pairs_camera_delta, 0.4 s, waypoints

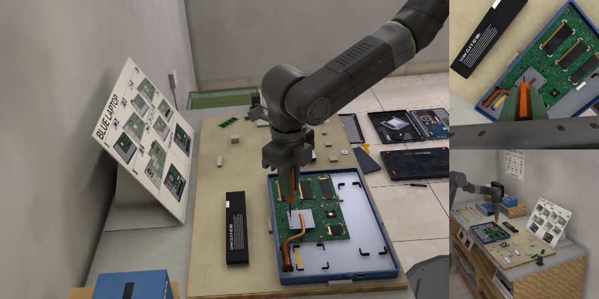R 134 78 935, 10 83 55, 68 -46 57, 17. Base. Camera 724, -10 -83 -55

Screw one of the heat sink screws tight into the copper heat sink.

position x=+0 y=+3 z=+1 rotation rx=-3.8 ry=-33.3 rz=-22.4 grip=-17 | base forward=+0 left=+0 turn_left=+0.0
